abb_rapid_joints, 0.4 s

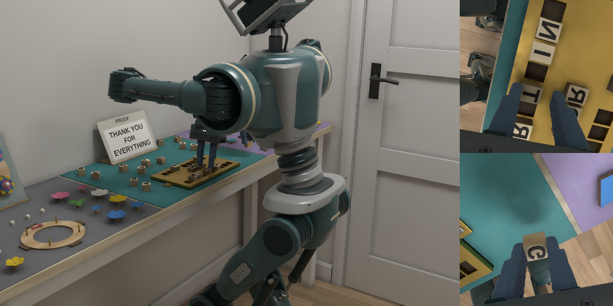R joints 107 68 -121 138 -87 76 -95, 266 -239 63, -17 5 -98, -33 -94 1, 23. L joints 91 8 -105 120 -92 86 -156, 268 8 46, 0 17 -99, 100 4 1, 32. Torso joints 347. Base. Camera -713 1284 609, 54 -78 -31, -82 -57 0
T_ROB_R: MoveAbsJ [107.1,68.4,-121.4,137.8,-87.0,76.1,-94.8], vmax, fine, tool0;
T_ROB_R: g_MoveTo 23.0;
T_ROB_L: MoveAbsJ [91.3,7.7,-104.5,119.5,-92.5,85.8,-155.7], vmax, fine, tool0;
T_ROB_L: g_MoveTo 32.0;
Set_torso [347.1];
Set_base [0.0,0.0,0.0];

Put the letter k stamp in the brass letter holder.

T_ROB_R: MoveAbsJ [105.0,50.5,-113.9,138.3,-83.8,69.9,-58.6], vmax, fine, tool0;
T_ROB_R: g_MoveTo 13.2;
T_ROB_L: MoveAbsJ [93.3,23.6,-101.3,116.6,-87.5,85.5,-144.0], vmax, fine, tool0;
Set_base [-0.2,0.0,0.0];
